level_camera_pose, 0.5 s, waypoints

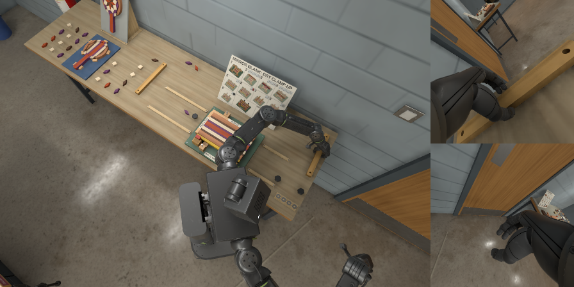R 575 1124 -43, -1 100 0, 99 1 17, 27, tips 12 20 104, 20 59 105, 5 59 105, -8 34 56, -18 33 50. L 600 1330 504, 0 100 -1, -86 0 51, 36, tips 13 -15 104, 20 -64 105, 5 -64 105, -8 -34 55, -18 -33 50. Base. Camera 1355, 0 92 39, 100 0 0
R644781239499600500599501517027t500500500i500500500m500500500r500500500l500500500 L650832376500600499414500551036t500500500i500500500m500500500r500500500l500500500 B500500500

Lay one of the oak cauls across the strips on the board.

R644781239499600500599501517026 L650834376500600500414500550022t500492500i500505500m500506499l500500499
